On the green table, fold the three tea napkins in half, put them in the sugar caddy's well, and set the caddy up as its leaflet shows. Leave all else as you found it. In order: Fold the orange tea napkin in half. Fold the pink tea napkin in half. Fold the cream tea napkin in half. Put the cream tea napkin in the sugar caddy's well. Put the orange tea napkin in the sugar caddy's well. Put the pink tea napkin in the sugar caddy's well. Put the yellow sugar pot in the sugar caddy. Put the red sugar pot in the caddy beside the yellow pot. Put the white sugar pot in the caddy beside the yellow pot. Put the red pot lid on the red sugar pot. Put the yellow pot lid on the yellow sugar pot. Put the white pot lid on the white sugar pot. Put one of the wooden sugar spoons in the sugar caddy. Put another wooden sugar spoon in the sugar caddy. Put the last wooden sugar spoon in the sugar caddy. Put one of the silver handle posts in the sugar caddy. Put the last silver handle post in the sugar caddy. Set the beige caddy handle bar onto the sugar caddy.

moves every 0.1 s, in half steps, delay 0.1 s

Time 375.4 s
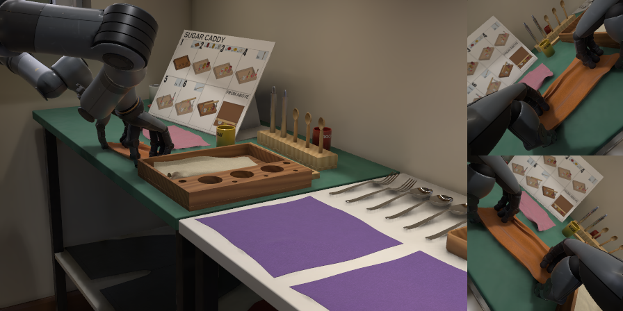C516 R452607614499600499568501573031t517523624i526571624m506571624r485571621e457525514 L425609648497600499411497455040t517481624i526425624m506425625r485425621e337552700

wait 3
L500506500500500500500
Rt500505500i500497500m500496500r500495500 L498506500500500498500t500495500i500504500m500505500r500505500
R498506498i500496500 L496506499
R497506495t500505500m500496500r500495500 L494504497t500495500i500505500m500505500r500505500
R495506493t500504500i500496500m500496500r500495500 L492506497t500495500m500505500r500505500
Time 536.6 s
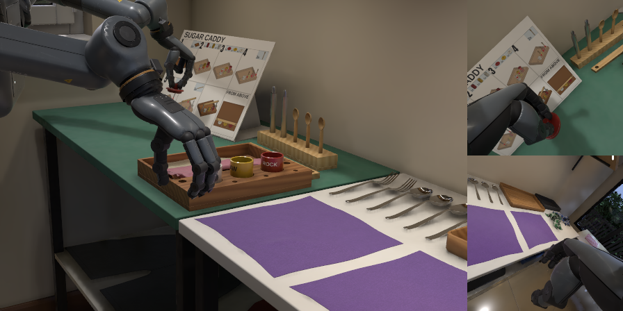C516 R484572473502600499588498452055t516511624i527582625m506583625r484583621e376511454 L464576686484598490416482450007t517469623i524447624m506445624r486457556e363512703

L555500421500518498500t500486496i500505498e573560501
L553500420500518500500
L551500420500518498500
L549500420501518496500
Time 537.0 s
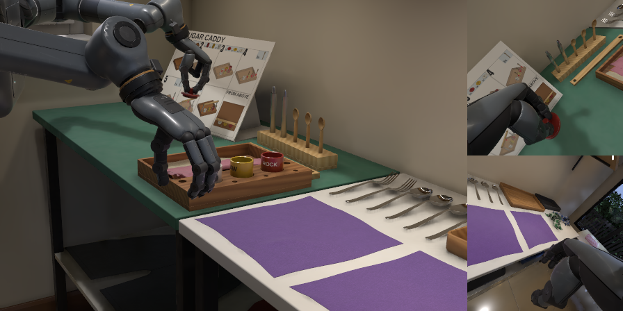C516 R484572473502600499588498452055t516511624i527582625m506583625r484583621e376512454 L476576669484598493409482461007t517469623i524447624m506445624r486457556e378525703

L546498417499520496500
L544498415499522494500t500491497i500503499m500506497
L544498417501522494500
L544500417501520494500t500490497i500504499m500507497
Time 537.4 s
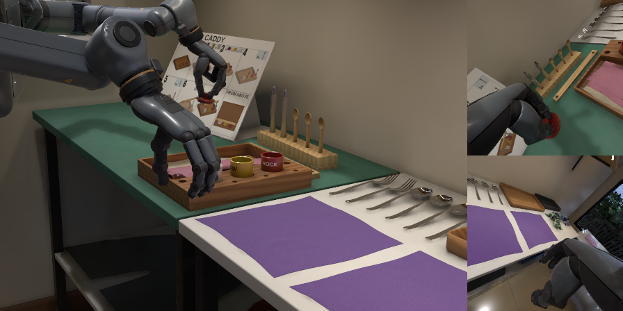C516 R484572473502600499588498452055t516511624i527582625m506583625r484583621e376512454 L486576651486599495404485476007t517469623i524447624m506445624r486457556e394533698

L546500417499520494500e561514465
L544500417499522492500
L544498415499522492500
L544498415501520494500t501488497i500505498m500508496
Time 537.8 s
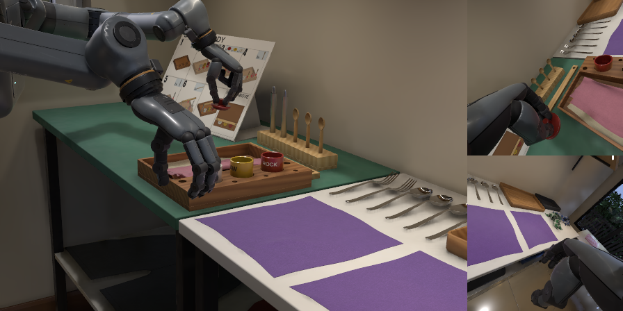C516 R484572473502600499588498452055t516511624i527582625m506583625r484583621e376512454 L496576633489599498401489491007t517469623i524447624m506445624r486457556e407537690

L544498417501520494500t501489497i500504498m500507496
L544500417499522492500t501488497i500505498
L544502417499522494500t501486496m500508496
L541504418499518494500t501485496e547500442
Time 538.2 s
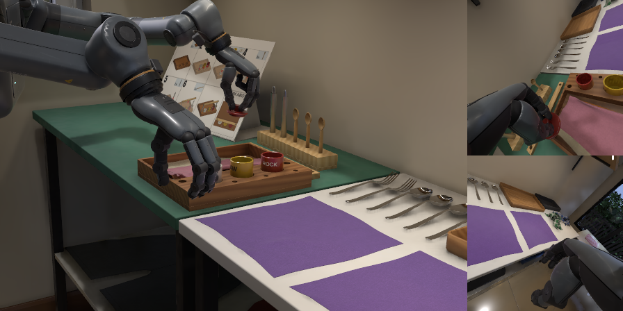C516 R484572473502600499588498452055t516511624i527582625m506583625r484583621e376512454 L506576614493600500400493507007t517469623i524447624m506445624r486457556e420540679

L540510416499516494500i500506498e543496441
L538514415499516494500t501486496
L538518417499516496500
L535524421499514496500
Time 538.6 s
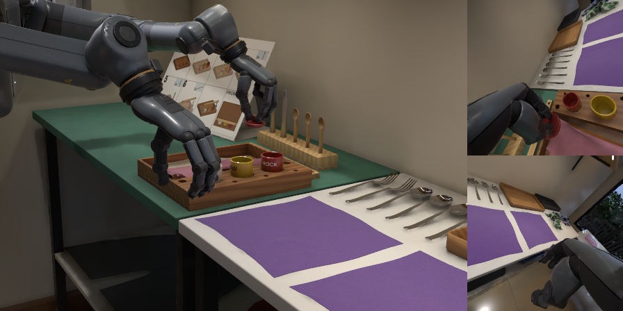C516 R484572473502600499588498452055t516511624i527582625m506583625r484583621e376511454 L515578596497600500402497520006t517468623i524447624m506445624r486457556e429539666

L532528427499512496500
L524528445499508496500
L513526472
L503520492
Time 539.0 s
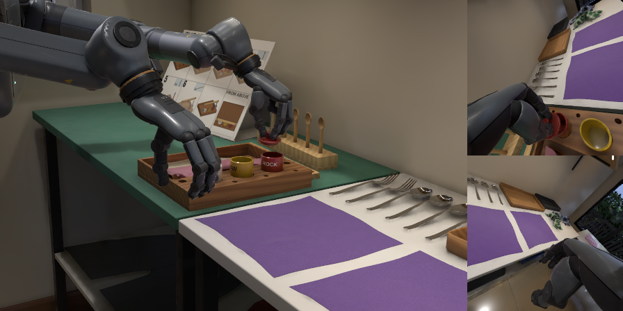C516 R484572473502600499588498452055t516511624i527582625m506583625r484583621e376511454 L522583580499600500404499529006t517468623i524447624m506445624r486457556e435541652

L500510502
hold
hold
hold
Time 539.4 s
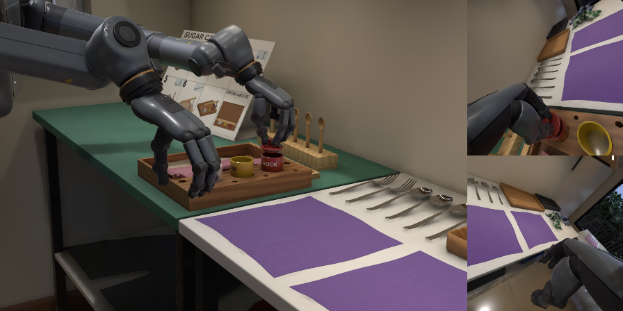C516 R484572473502600499588498452055t516511624i527582625m506583625r484583621e376511454 L523586579500600500404500529006t517468623i524447624m506445624r486457556e435542651

L500500500
L500502502498500500500
L502506502
L504508503496500499500
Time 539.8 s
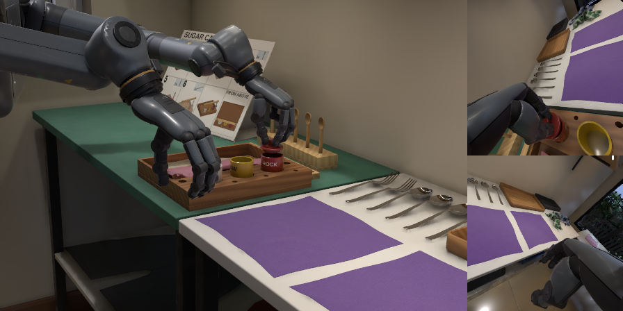C516 R484572473502600499588498452055t516511624i527582625m506583625r484583621e376512454 L523586579500600499404500529006t517468623i524447624m506445624r486457556e435543651

L502510500
L502510500498500500500
L500510500
L500512502
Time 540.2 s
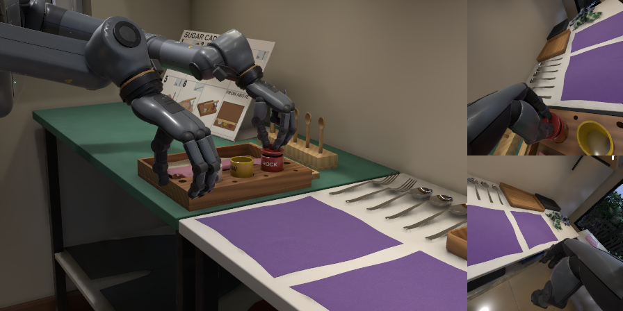C516 R484572473502600499588498452055t516511624i527582625m506583625r484583621e376512454 L523588579500600497404501529006t517468623i524447624m506445624r486457556e434544651

L500510500
L500508500
hold
hold
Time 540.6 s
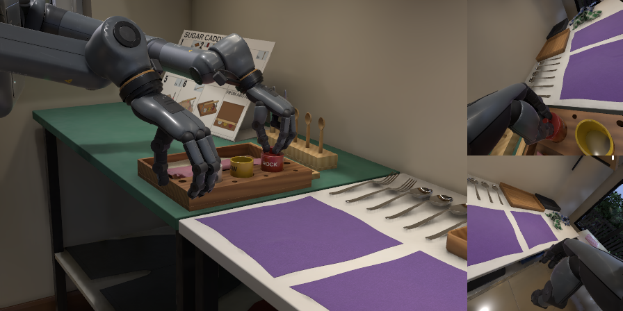C516 R484572473502600499588498452055t516511624i527582625m506583625r484583621e376512454 L523591579500600497404501529006t517468623i524447624m506445624r486457556e434545651

Lt500491497i500504498m500506497
Lt500498500i500501500m500501500
Lt500501500i500499500m500499500
Lt500501500i500498500m500499500
Lt500502500i500498500m500498500
Li500498500
Lt500502500
hold
L500500500t500505500i500496500m500496500r500500501
L500490500i501493500m500494500r500501505
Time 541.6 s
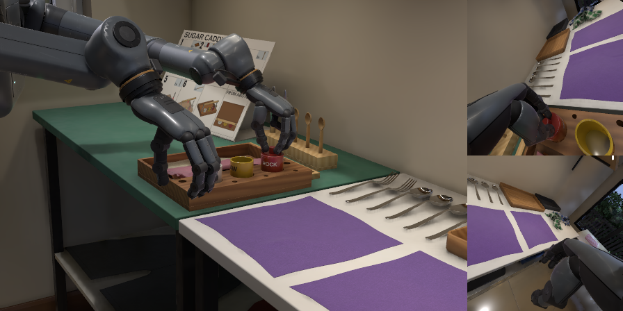C516 R484572473502600499588498452055t516511624i527582625m506583625r484583621e376512454 L523591579500600497404501529012t517471623i524443624m506442625r486457556e434545651

L497476504t500506500i501493500m500494500
L493460517500498502500t500502500i501494500m500495500r500501505e500476520
L485454536500494502500t500498500r500501505
L475462558501490504500t500496500r500501505
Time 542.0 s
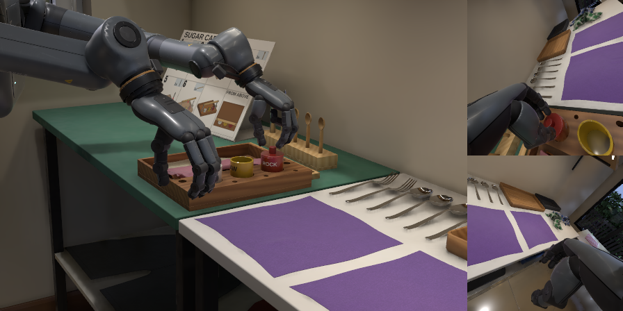C516 R484572473502600499588498452055t516511624i527582625m506583625r484583621e376511454 L523586581500600497404500529024t517476623i525436624m506435625r487458561e434543653

L466474577503488505500
L462482587503486505500
L461486590503486507500r500500501
L461488592503484507500
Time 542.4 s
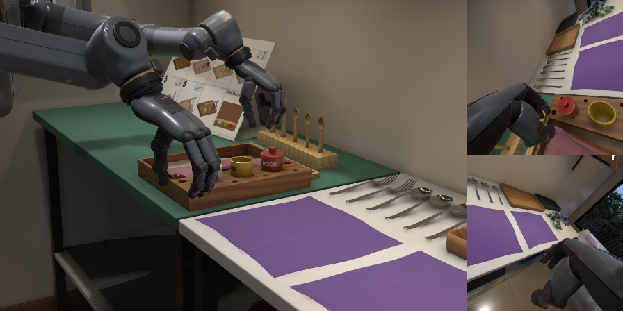C516 R484572473502600499588498452055t516511624i527582625m506583625r484583621e376511454 L516580596497600499402498520022t517473623i525434624m506434625r487459566e429541666

L459492592503482507500e458488561
L459498592501478508500
L459500592501476508500
L459502590501474508500
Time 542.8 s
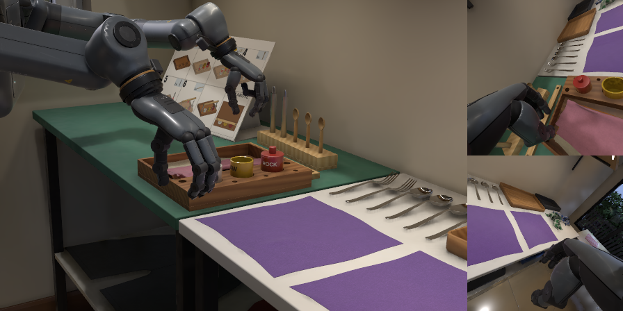C516 R484572473502600499588498452055t516511624i527582625m506583625r484583621e376511454 L507578616493600499400493506022t517472623i525434624m506434625r487459567e419539680

L459502592501474506500
L459502592499474506500
L459502592499474506500e443480542
L459504590499474508500
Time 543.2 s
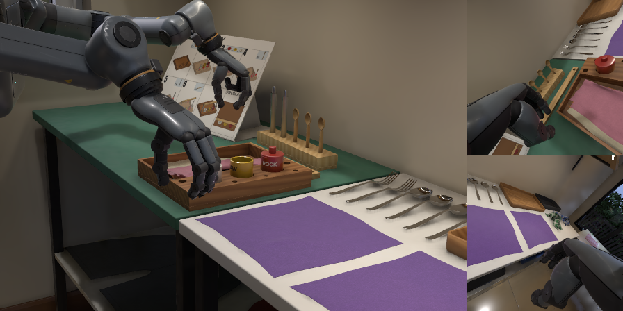C516 R484572473502600499588498452055t516511624i527582625m506583625r484583621e376511454 L498578636489599497402489487022t517472623i525434624m506434625r487459567e407538690

L459504592501474508500
L459502590501474506500
L457502590499474506500
L454502587499476506500
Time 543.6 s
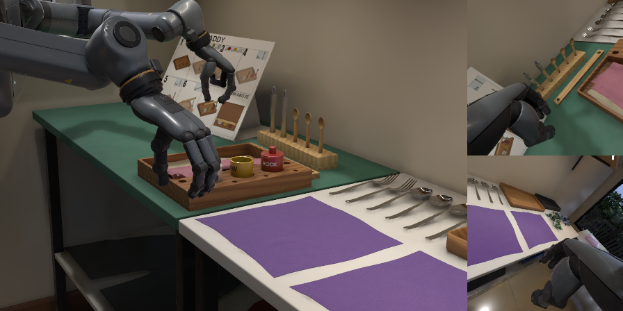C516 R484572473502600499588498452055t516511624i527582625m506583625r484583621e376512454 L489579656485599494407484468022t517472623i525434624m506434625r487459567e394534698

L450500586499476504500
L444500581500478502500
L439500580502480502500e422444514
L437500580502480500500
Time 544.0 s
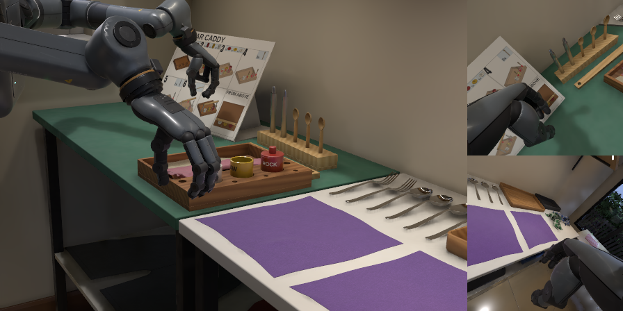C516 R484572473502600499588498452055t516511624i527582625m506583625r484583621e376512454 L478579674484598490414481452022t517472623i525434624m506434625r487459567e379527703

L439500578500480500500
L439500578500480502500
L439500578500480502500
L439500578500480500500
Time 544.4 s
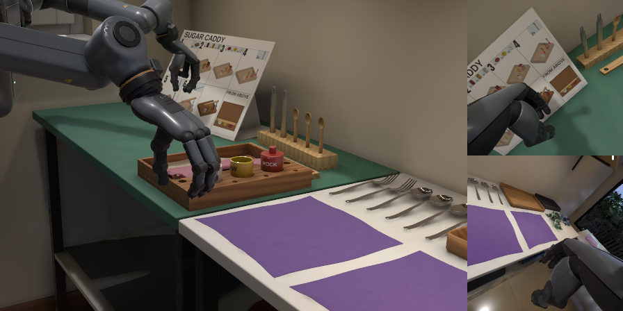C516 R484572473502600499588498452055t516511624i527582625m506583625r484583621e376511454 L464579691485598488423481439022t517472623i525434624m506434625r487459567e363513703

L439500578500480500500
L439500578500480500500
L439500580502482500500
L440500581502482500500
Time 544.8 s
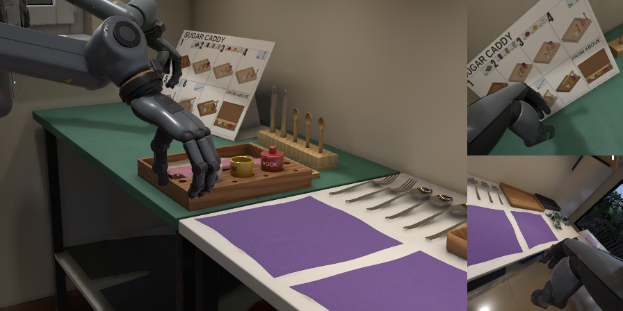C516 R484572473502600499588498452055t516511624i527582625m506583625r484583621e376511454 L450579708488598486433481428022t517472623i525434624m506434625r487459567e353497697

L444502583502484498500
L446502584505484497500
L448502584507486497500
L448502584505486497500
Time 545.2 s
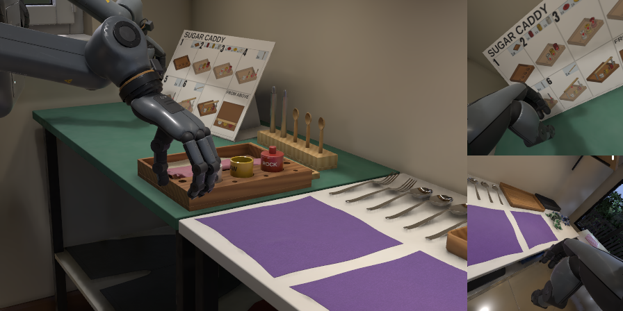C516 R484572473502600499588498452055t516511624i527582625m506583625r484583621e376511454 L438579726491599487442484420022t517472623i525434624m506434625r487459567e348488691

L448504586505486497500
L450504586507484497500
L454506587507484497500
L461510588508482499500
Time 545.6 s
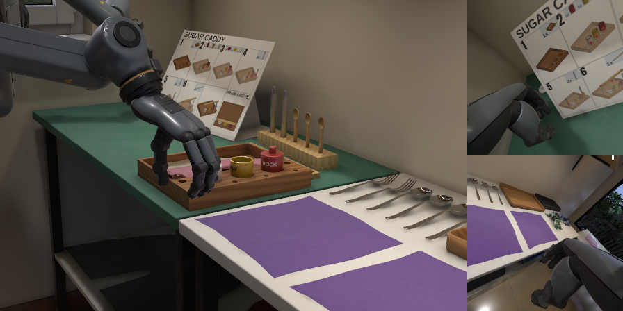C516 R484572473502600499588498452055t516511624i527582625m506583625r484583621e376511454 L427580745494599490451488414022t517472623i525434624m506434625r487459567e347486689

L469518590510480500500
L479522594511478498500
L485524595511476498500
L487528593512476500500
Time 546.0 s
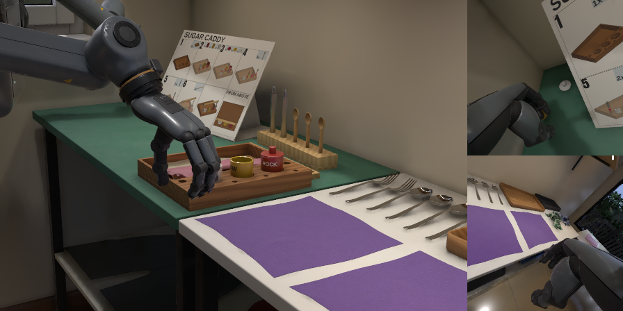C516 R484572473502600499588498452055t516511624i527582625m506583625r484583621e376511454 L420583765496600495464494407022t517472623i525434624m506434625r487459567e349492693

L490532588512478500500
L496542575512480500500
L501548559512484502500
L505542540510490502500
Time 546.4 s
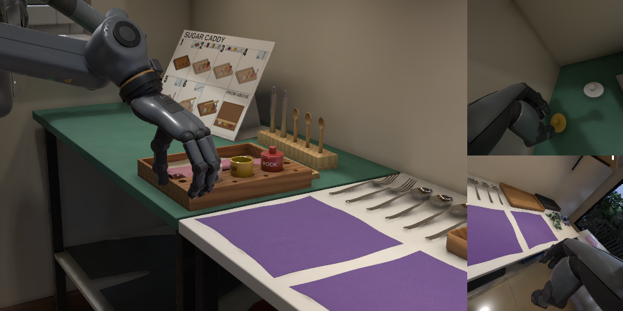C516 R484572473502600499588498452055t516511624i527582625m506583625r484583621e376511454 L417591784496600502480501402022t517472623i525434624m506434625r487459567e354505700

L506528521
L505514507
hold
hold
